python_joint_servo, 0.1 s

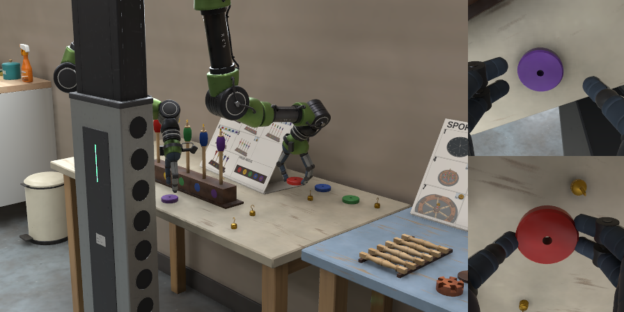R joints 14 1 82 34 -103 62, 434 -251 79, 1 -1 -100, 26 -96 1, 49, tips 0 -33 145, 12 33 147, -12 33 146. L joints -49 -30 105 41 -70 91, 151 43 62, 1 1 -100, -57 -82 -2, 69, tips 0 44 145, 12 -42 146, -12 -42 147. Torso joints 773. Base. Camera -1258 -1571 740, 70 66 -26, 69 -73 0
right.servo_j([0.250, 0.024, 1.433, 0.598, -1.792, 1.086])
right.gripper.move(0.049)
right.move_thumb(0.000, -0.033, 0.145)
right.move_index(0.012, 0.033, 0.147)
right.move_middle(-0.012, 0.033, 0.146)
left.servo_j([-0.847, -0.532, 1.840, 0.711, -1.215, 1.585])
left.gripper.move(0.069)
left.move_thumb(0.000, 0.044, 0.145)
left.move_index(0.012, -0.042, 0.146)
left.move_middle(-0.012, -0.042, 0.147)
torso.move(0.773)
base.move(0.000, 0.000, 0.000)

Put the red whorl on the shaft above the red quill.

right.servo_j([0.161, -0.026, 1.545, 0.624, -1.808, 1.176])
right.gripper.move(0.035)
right.move_thumb(0.000, -0.018, 0.142)
right.move_index(0.012, 0.020, 0.145)
right.move_middle(-0.012, 0.021, 0.144)
left.servo_j([-0.848, -0.533, 1.841, 0.711, -1.213, 1.586])
left.move_index(0.012, -0.043, 0.146)
left.move_middle(-0.012, -0.043, 0.147)
